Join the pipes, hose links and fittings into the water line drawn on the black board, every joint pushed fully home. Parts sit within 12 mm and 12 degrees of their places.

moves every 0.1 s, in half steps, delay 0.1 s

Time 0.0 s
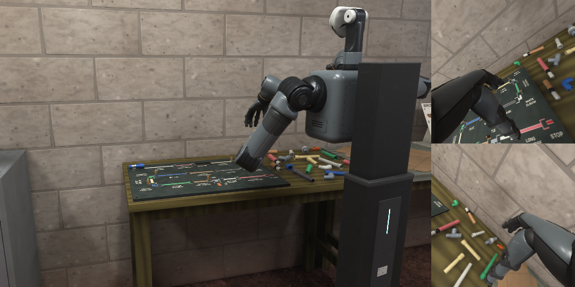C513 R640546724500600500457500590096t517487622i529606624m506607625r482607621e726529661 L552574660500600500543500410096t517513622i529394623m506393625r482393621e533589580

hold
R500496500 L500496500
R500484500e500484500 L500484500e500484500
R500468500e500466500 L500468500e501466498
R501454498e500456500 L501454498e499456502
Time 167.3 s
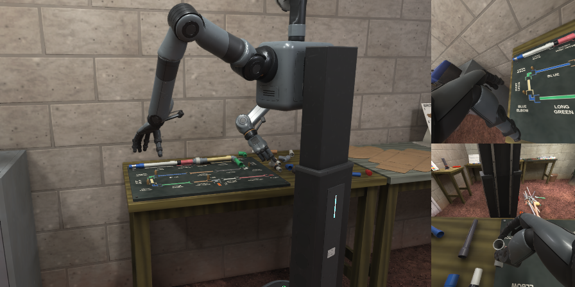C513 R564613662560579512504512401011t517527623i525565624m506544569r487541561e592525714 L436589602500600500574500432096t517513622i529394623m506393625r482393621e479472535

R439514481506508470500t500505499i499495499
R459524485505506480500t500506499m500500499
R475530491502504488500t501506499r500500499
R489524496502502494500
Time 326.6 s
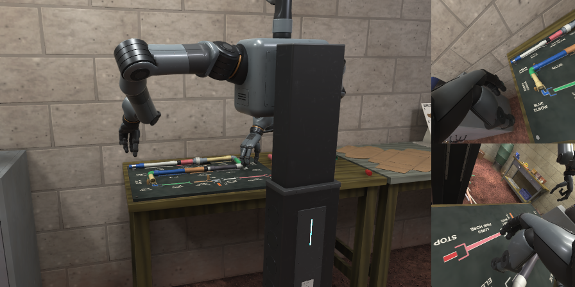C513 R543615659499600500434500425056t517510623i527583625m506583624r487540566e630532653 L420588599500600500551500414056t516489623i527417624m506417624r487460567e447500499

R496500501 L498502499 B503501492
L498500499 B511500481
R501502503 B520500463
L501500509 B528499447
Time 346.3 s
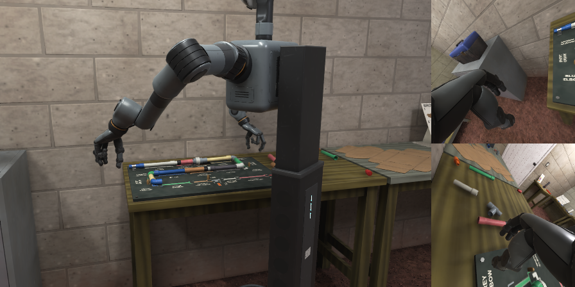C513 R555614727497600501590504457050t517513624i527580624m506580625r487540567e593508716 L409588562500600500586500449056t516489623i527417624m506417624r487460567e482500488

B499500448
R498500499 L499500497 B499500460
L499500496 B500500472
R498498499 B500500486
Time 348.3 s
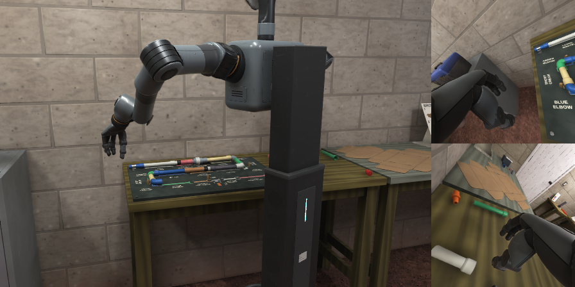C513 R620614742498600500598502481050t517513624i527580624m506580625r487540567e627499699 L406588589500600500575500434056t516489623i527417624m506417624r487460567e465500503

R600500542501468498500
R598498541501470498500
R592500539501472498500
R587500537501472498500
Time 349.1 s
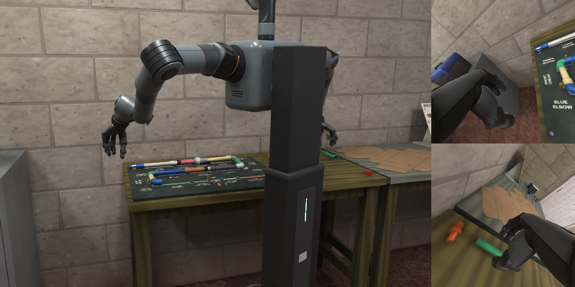C513 R657616758500600499598501521050t517513624i527580624m506580625r487540567e632500696 L406588589500600500575500434056t516489623i527417624m506417624r487460567e465500503

R504504501500498500500
hold
hold
hold
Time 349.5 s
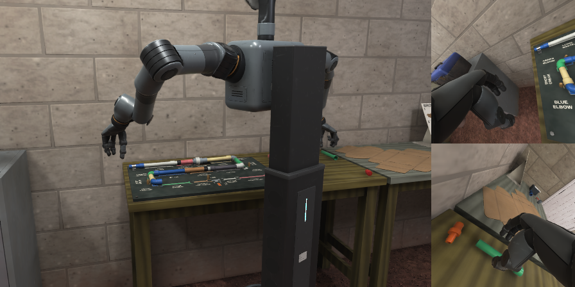C513 R658617758500600500597500523050t517513624i527580624m506580625r487540567e632501696 L406588589500600500575500434056t516489623i527417624m506417624r487460567e465500503

R497516501t500505500i500495500m500495500
R497532501
R497542501502500501500t500505500i500495500m500495500
R501542503t500504500i500496500m500495500
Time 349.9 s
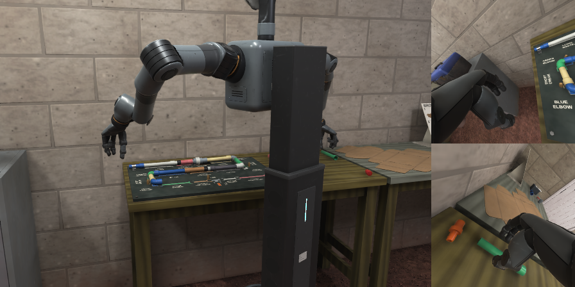C513 R658621758500600500597500523043t517517624i526576624m506576625r487540567e631504697 L406588589500600500575500434056t516489623i527417624m506417624r487460567e465500503

R502538501t500504500i500496500m500495500e485532507
R500528500t500504500i500496500m500494500e485522507
R498516499t500504500i500496500m500494500
R500508500t500504500i500496500m500494500
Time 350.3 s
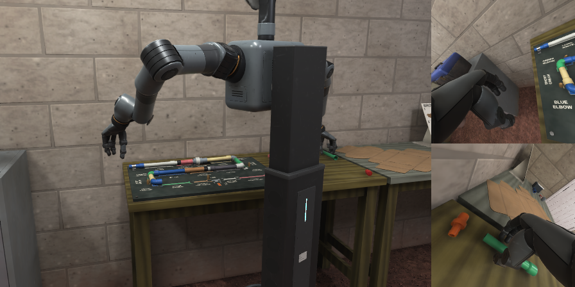C513 R658629759499600501597500522033t517521624i526571624m506570625r487540567e628511698 L406588589500600500575500434056t516489623i527417624m506417624r487460567e465500503

Rt500505500i500496500m500494500
Ri500496500m500494500
Rt501506500i500496500m500494500
Rt501506499i500496500m500494499
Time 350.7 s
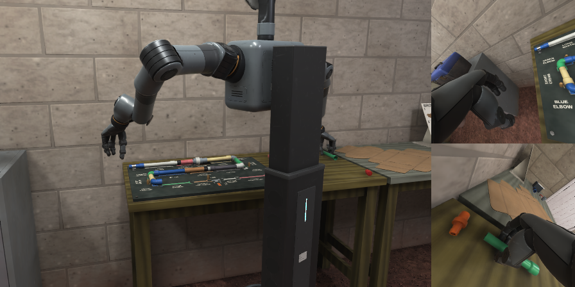C513 R657629759499600501597500522024t516524624i525567624m506563625r487540567e627512698 L406588589500600500575500434056t516489623i527417624m506417624r487460567e465500503

Rt501507499i500496500m500494499
Rt501502499i500496500m500499499
Ri500496500
Ri500496500
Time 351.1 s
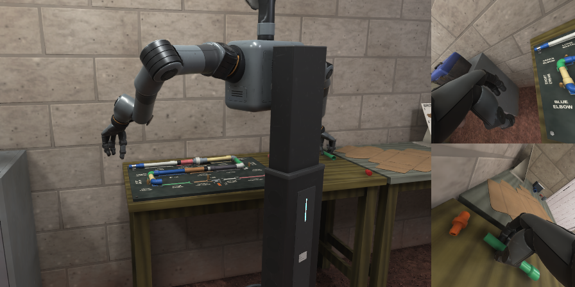C513 R658629759499600501597501522018t516526624i525562624m506558625r487540567e627512698 L406588589500600500575500434056t516489623i527417624m506417624r487460567e465500503

Ri500495500
Rt500502500i500499500
Rt501514497i500495498m500495498r500500499
Rt502526492i499490495m500489495r500500497
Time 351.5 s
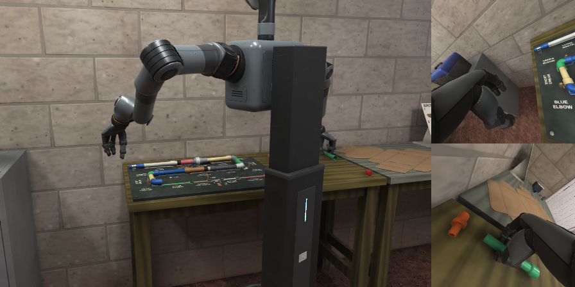C513 R658629759500600501597500522018t517525623i525558625m506559624r487540567e627512698 L406588589500600500575500434056t516489623i527417624m506417624r487460567e465500503

R498500499t504533488i499485494m500486493
R495476496m500486493r500500497
R487448493500498500500i499485494m500485493r500500497
R464432483500494500500i499484493r500500497
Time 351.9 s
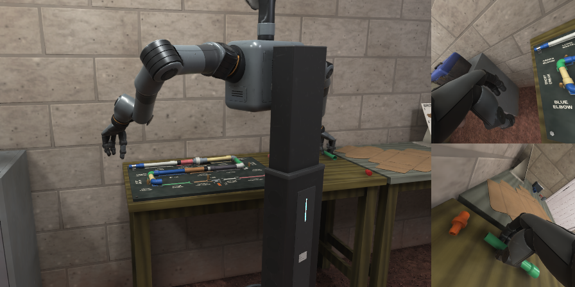C513 R657628758500600501597500523013t516529623i525558624m506558624r487540564e628510698 L406588589500600500575500434056t516489623i527417624m506417624r487460567e465500503

R439432470500490500500r500500497
R418448462500484500500
R407470457498482499500i499485494m500485492r500501497
R403488455498482499500
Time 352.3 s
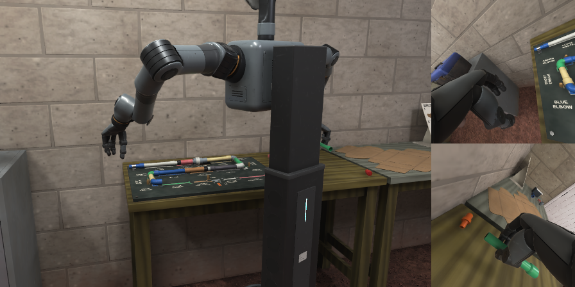C513 R645614753500600501595500530013t516529623i525558624m506558624r487540560e632494695 L406588589500600500575500434056t516489623i527417624m506417624r487460567e465500503

R403498457498482499500
R402500455499482502500r500501499
R400500452499482502500
R400500454500482500500
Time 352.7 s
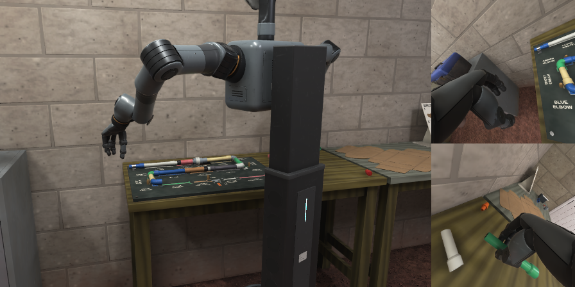C513 R623612742500600501590500543013t516529623i525558624m506558624r487542558e632491694 L406588589500600499575500434056t516489623i527417624m506417624r487460567e465500503

R400500454498480499500
R400502454498480499500
R402502455500482500500
R402500455500482500500
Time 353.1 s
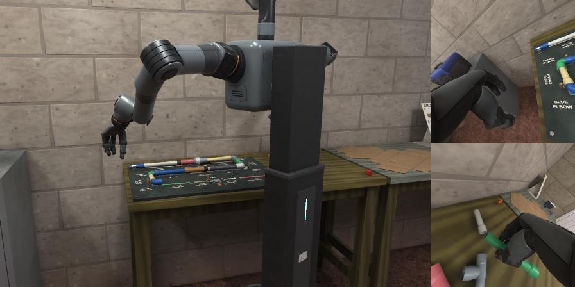C513 R601612732500600500583500556013t516529623i525558624m506558624r487542557e629494697 L406588589500600500575500434056t516489623i527417624m506417624r487460567e465500503

R402500453500482500500e463530527
R402500453500482500500e457532531
R402500455500482500500e451538529
R409502457500482500500
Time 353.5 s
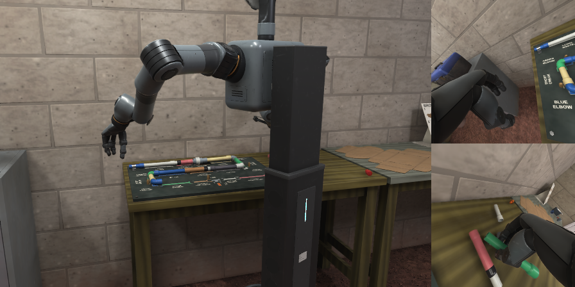C513 R580612721500600501574500567013t516529623i525558624m506558624r487542557e622501703 L406588589500600500575500434056t516489623i527417624m506417624r487460567e465500503

R422502464499484502500
R455500478
R486500493
hold
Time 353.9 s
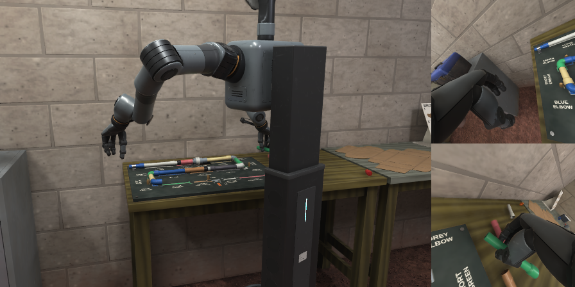C513 R563612713500600501567500575013t516529623i525558624m506558624r487542557e613508707 L406588589500600500575500434056t516489623i527417624m506417624r487460567e465500503

hold
hold
hold
B500500503
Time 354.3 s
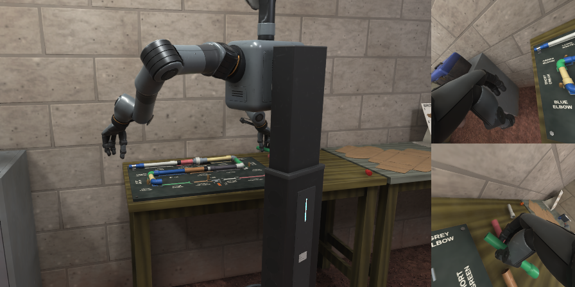C513 R563613713499600500567500575013t516529623i525558624m506558624r487542557e613508707 L406588589500600500575500434056t516489623i527417624m506417624r487460567e465500503

B500500513
B500500527
R498498499 L501500498 B500500542
L499500496 B500500553
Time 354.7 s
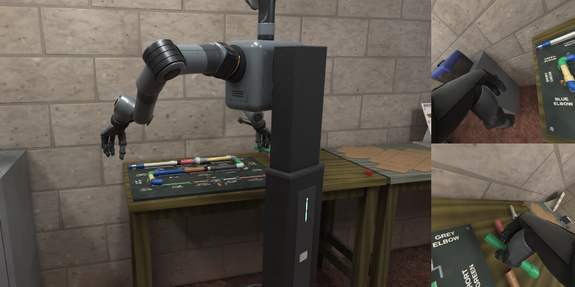C513 R559613714499600500564500577013t516529623i525558624m506558624r487542557e609508709 L406588584500600499578500437056t516489623i527417624m506417624r487460567e468500500

R496498499501498498500 B500500562
L499502496 B500500567
R500500500 L501500498 B500500572
B500500575
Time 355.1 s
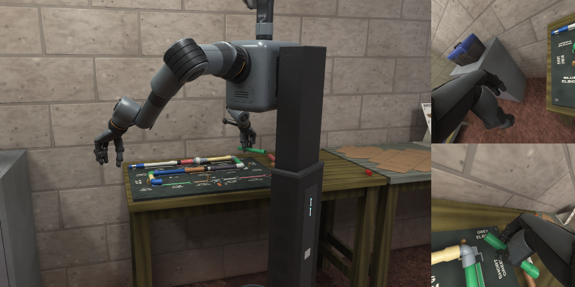C513 R536612712500600501549500587013t516529623i525558624m506558624r487542557e586509717 L410588557500600500588500452056t516489623i527417624m506417624r487460567e486500485

B500500574
B500500569
B500500563
B500500554
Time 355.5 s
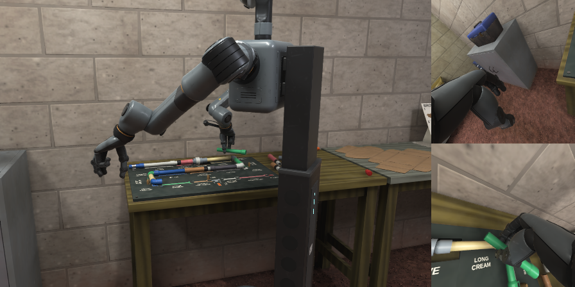C513 R509612705500600500528500596013t516529623i525558624m506558624r487542557e557509721 L421588525500600500596500472056t516489623i527417624m506417624r487460567e511500473

B500500544
L499500502 B500500531
R502500501 B500500517
R503500503 L499500504
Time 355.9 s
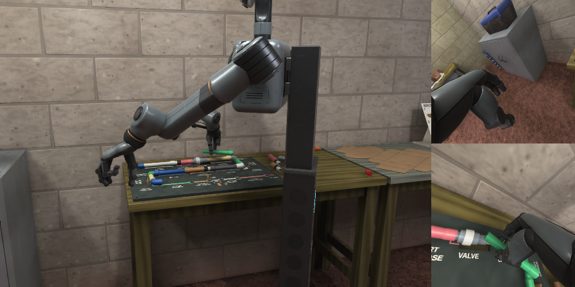C513 R494612697500600501514500599013t516529623i525558624m506558624r487542557e538509719 L431588507500600500599500486056t516489623i527417624m506417624r487460567e528500468

hold
hold
hold
hold
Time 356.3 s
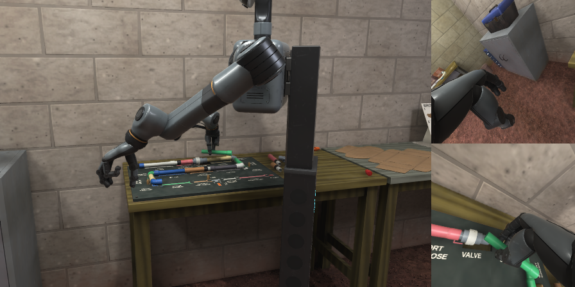C513 R493612697500600500513500599013t516529623i525558624m506558624r487542557e537508719 L431588506500600500599500487056t516489623i527417624m506417624r487460567e528500467

hold
R483500471500494500500
R466500441500488500500
R453500424500486500500
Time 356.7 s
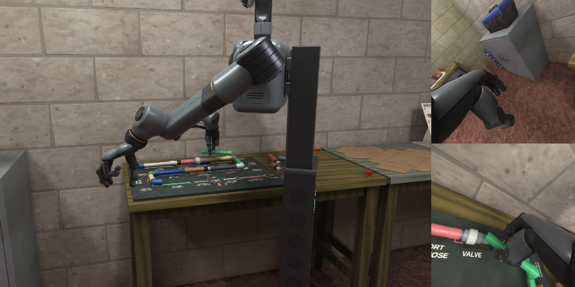C513 R492612695500600500512500599013t516529623i525558624m506558624r487542557e536510719 L431588507500600500599500487056t516489623i527417624m506417624r487460567e528500467

R449500416500484500500
R448500412500482500500
R450500414500482500500
R451500417500484500500
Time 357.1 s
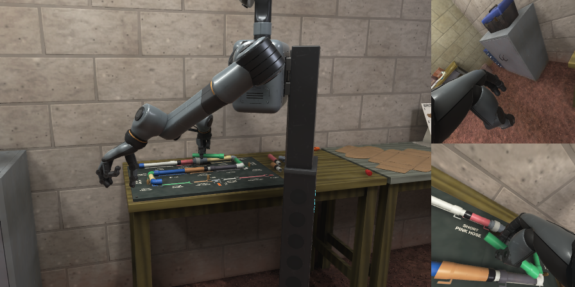C513 R481612677500600501499499600013t516529623i525558624m506558624r487542557e522518713 L431588506500600500599500487056t516489623i527417624m506417624r487460567e528500467

R450500414499484502500
R450500414497484501500
R448500414498482499500e428508440
R450500414500482500500e424498433
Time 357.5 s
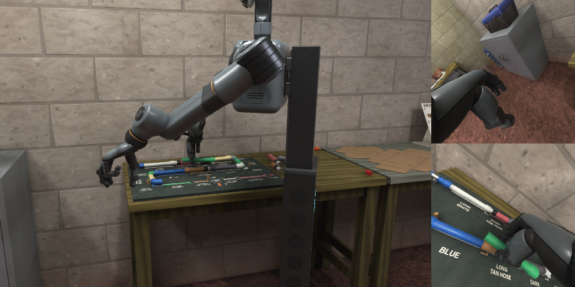C513 R470613658500600500487500599013t516529623i525558624m506558624r487542557e509525703 L431588506500600500599500487056t516489623i527417624m506417624r487460567e528500467

R451500417500484500500e430494429
R453508422500484500500e444500431
R461516431500486500500
R474524455498490499500
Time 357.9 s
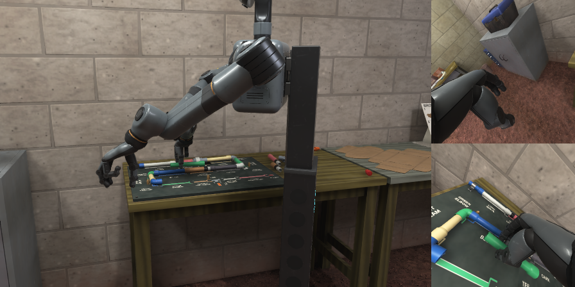C513 R459613639500600501474499597013t516529623i525558624m506558624r487542557e493525687 L431588506500600500599500487056t516489623i527417624m506417624r487460567e528500467

R486528478
R496522492499498502500
R499512497
hold
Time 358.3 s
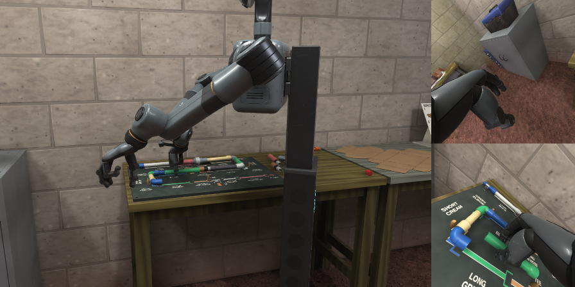C513 R456619632500600501470500595013t516529623i525558624m506558624r487542557e491529680 L431588506500600500599500487056t516489623i527417624m506417624r487460567e528500467

hold
R500500500
hold
hold
R497514478500496500500
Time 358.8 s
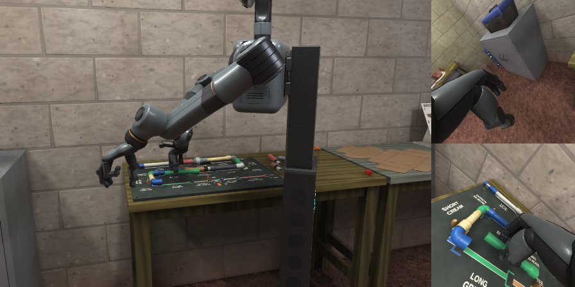C513 R455619632500600500470500595013t516529623i525558624m506558624r487542557e491529680 L431588506500600500599500487056t516489623i527417624m506417624r487460567e528500467

R494530458498494499500
R496530463
R498522482500498500500
R499516496
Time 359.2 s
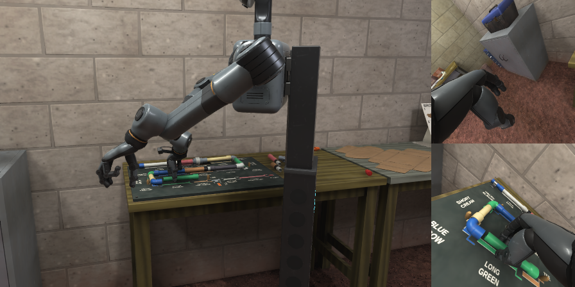C513 R454625626500600500467500594013t516529623i525558624m506558624r487542557e490533674 L431588506500600500599500487056t516489623i527417624m506417624r487460567e528500467

R500510500
R499504502499500502500
hold
R500502500
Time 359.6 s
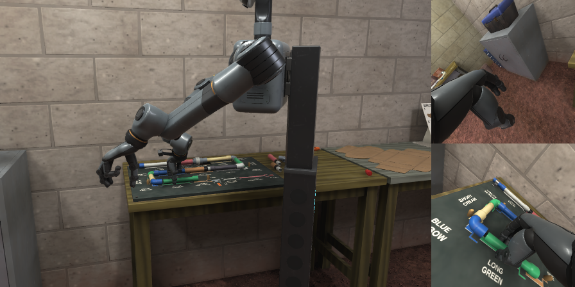C513 R454626625499600499466500594013t516529623i525558624m506558624r487542557e490534672 L432588506500600500599500487056t516489623i527417624m506417624r487460567e528500467

hold
hold
R497500501
R495498502499498502500
R491498501
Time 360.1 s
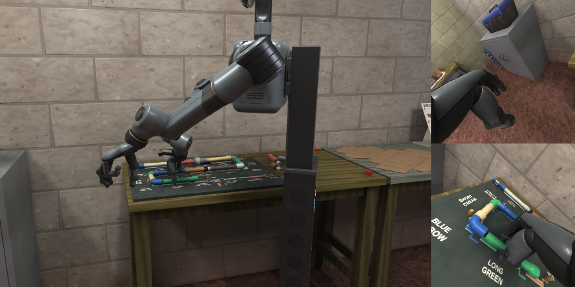C513 R454626625499600499466500594013t516529623i525558624m506558624r487542557e490534672 L431588506500600500599500487056t516489623i527417624m506417624r487460567e528500467

R488498498
R485498495
R485500495
R491500495
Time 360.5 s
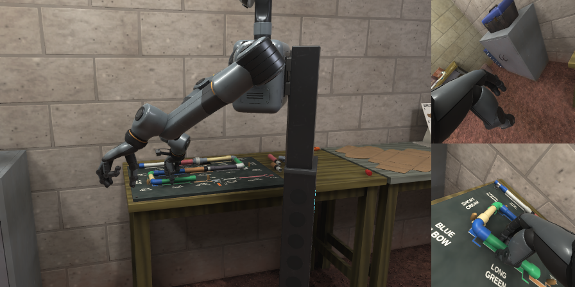C513 R451626625499600499466500594013t517529623i525558624m506558624r487542557e489533672 L431588506500600500599500487056t516489623i527417624m506417624r487460567e528500467

hold
hold
R491500497
R481500493
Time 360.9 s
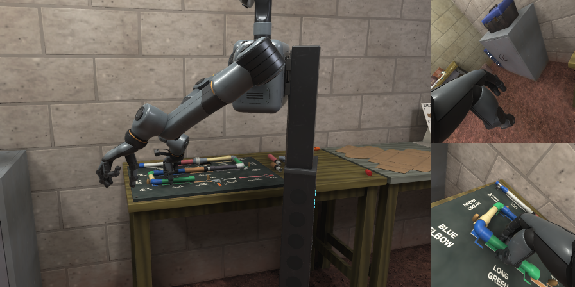C513 R450626624499600499466500594013t517529623i525558624m506558624r487542557e489533671 L431588506500600500599500487056t516489623i527417624m506417624r487460567e528500467

R478500490500506500500
R478500490500510500500
R476498489500510500500
R472498488499508502500
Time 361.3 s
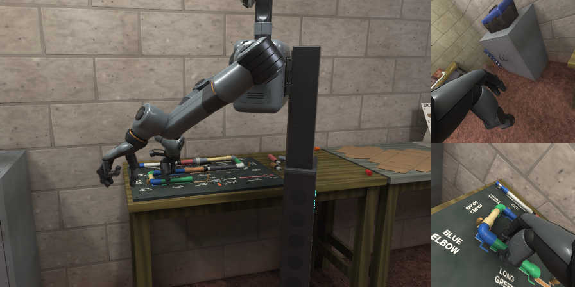C513 R447626623500600500471500596013t514529623i525558624m506558624r487542557e488534668 L432588507500600500599500487056t516489623i527417624m506417624r487460567e528500467

R474498489499506502500
R479498488499502502500 L495504496
hold
hold
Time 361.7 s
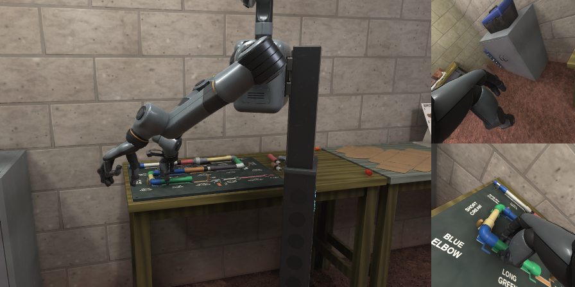C513 R446626623500600501474499597013t512530622i525558624m506559625r487542557e488535665 L432588507500600500599500487056t516489623i527417624m506417624r487460567e528500467

R479498488
R474498489
hold
hold
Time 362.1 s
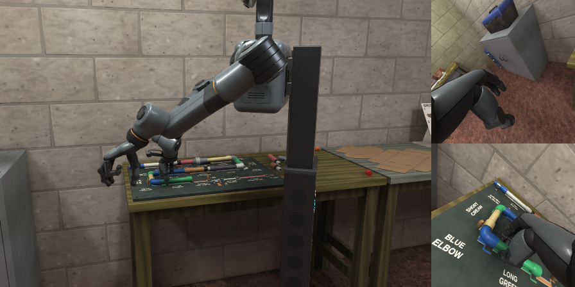C513 R446626623500600501474499597013t511530622i525558624m506559625r487542557e488535665 L432588507500600500599500487056t516489623i527417624m506417624r487460567e528500467

R480498491 L492504499
hold
hold
R476498489
R474498489
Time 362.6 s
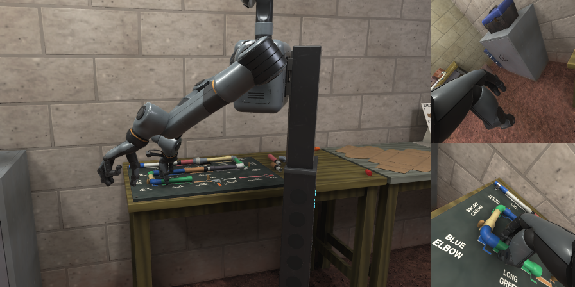C513 R446626623500600501474499597012t511530622i525558624m506559625r487542557e488535665 L432588507500600500599500487056t516489623i527417624m506417624r487460567e528500467

hold
hold
R499498497497490503500
R518498504497482503500
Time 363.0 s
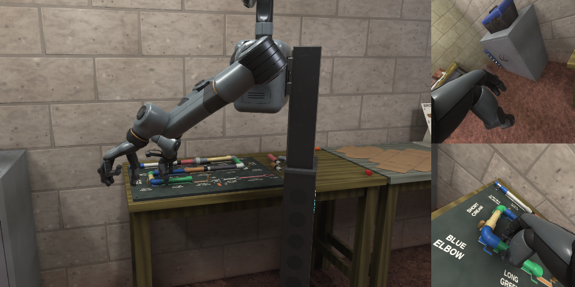C513 R445626623499600500473500596012t511530622i525558624m506559625r487542557e488535664 L432588507500600500599500487056t516489623i527417624m506417624r487460567e528500467

R518498504500486500500
Rt505530488m500486493r500501499
R508498503 L504498501
R507498505 L501498503
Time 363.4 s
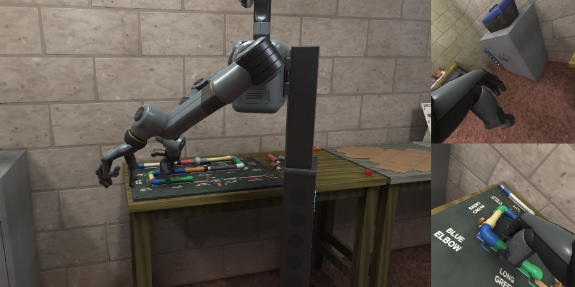C513 R447626623498600500465500594012t514529623i525558624m506558624r486543557e488533669 L431588506500600500599500487056t516489623i527417624m506417624r487460567e528500467

hold
hold
R497500501t503526491i499486495m500488494 L502500501
R492500499t501513497i500494498m500494498e501506496
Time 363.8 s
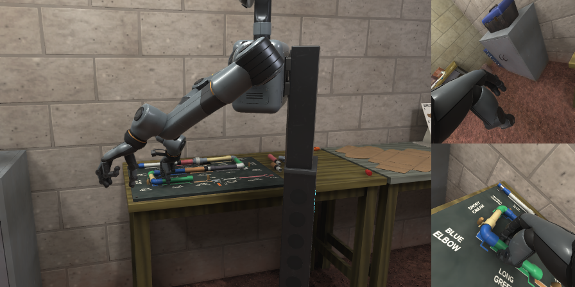C513 R447626623499600500465500594012t514529623i525558624m506558624r486543556e488533669 L431588506500600500599500487056t516489623i527417624m506417624r487460567e528500467

R492498497t501500500i500500499m500501500
Rt501499500i500501500 L503500499
Rt501499500i500501500m500501500 L501500496
R498496499t501499500i500501500m500502500
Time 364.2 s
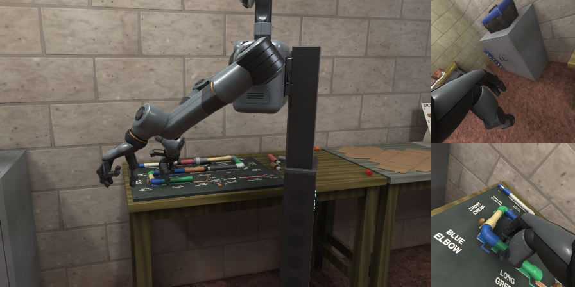C513 R446626623499600500466500594017t513527623i525561625m506560625r486543556e488534668 L431588507500600500599500487056t516489623i527417624m506417624r487460567e528500467

R506474502500502500500t501497500i500503500m500503500 L500500500
R518450509500506500500t502491500i501511500m500512499r500498504
R543446522500516500500t502487500i502516500m500517499r500497506
R568454535500526500500t502486500i502517500m500518500r500498507e506472544
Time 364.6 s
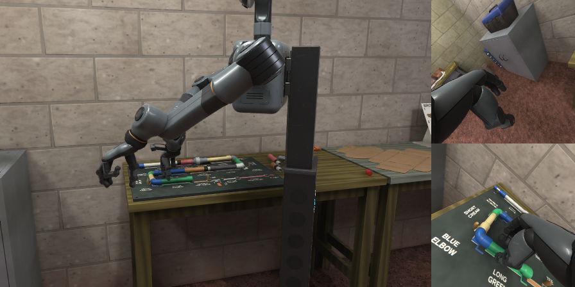C513 R449619624498600500469500595031t515521623i525568625m506568624r487542559e488531671 L431588506500600500599500487056t516489623i527417624m506417624r487460567e528500467

R587474541500532500500t501492500m500511500r500500506e514482545
R594490546501534498500t501497500r500500504e517488542
R598498547501536498500i500501500m500501500e520490541
R598500547501536498500r500500501e525496543
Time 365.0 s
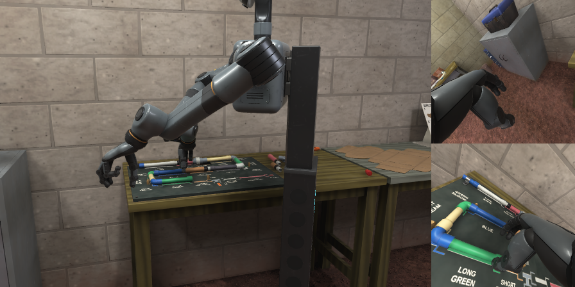C513 R468614634498600500493500600055t517511623i527582625m506582624r487540566e490527681 L431588506500600500599500487056t516489623i527417624m506417624r487460567e528500467

R598500547501536498500r500500501e524492540
R598502547501536498500e530494542
R596502547501536498500
R598502547501536498500
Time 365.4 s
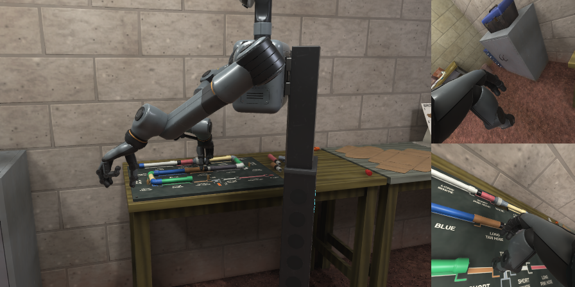C513 R489614644498600500520500598054t517511623i527582625m506582624r487540567e496525691 L431588506500600500599500487056t516489623i527417624m506417624r487460567e528500467

R598500547501536498500
R596500547501534498500
R598500547501534498500
R596500547501536498500
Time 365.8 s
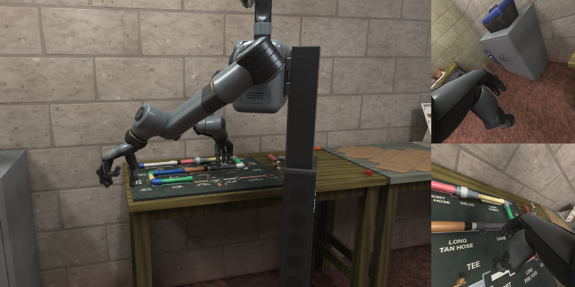C513 R510614655499600500545500589054t517511623i527582625m506582624r487540567e508525703 L431588506500600500599500487056t516489623i527417624m506417624r487460567e528500467

R596498547501536498500
R597498545501534498500
R595500544500534500500
R596500547500536500500
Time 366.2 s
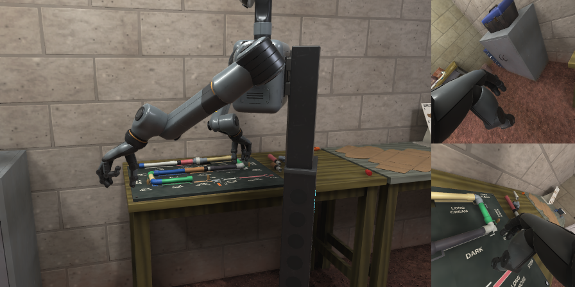C513 R531614665499600501567500574054t517511623i527582625m506582624r487540567e524521713 L431588506500600500599500487056t516489623i527417624m506417624r487460567e528500467

R596498547499536497500
R594500546499534497500
R595500544500534500500
R595498544500534500500
